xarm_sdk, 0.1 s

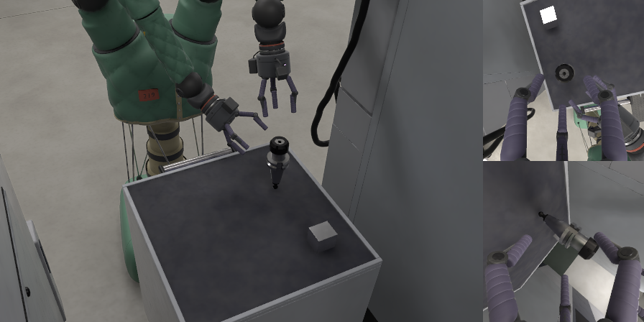R 531 216 960, 62 63 -47, -45 78 44, 101. L 564 269 1096, 38 6 -92, 39 -91 10, 70. Camera 1605 -83 1897, -72 18 -67, 22 98 2
right.set_servo_cartesian([530.7, 215.9, 960.2, 137.1, 49.8, 174.7])
right.set_gripper_position(844)
left.set_servo_cartesian([563.9, 268.6, 1096.3, 173.6, -21.8, 25.6])
left.set_gripper_position(587)

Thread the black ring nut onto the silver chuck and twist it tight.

finish()
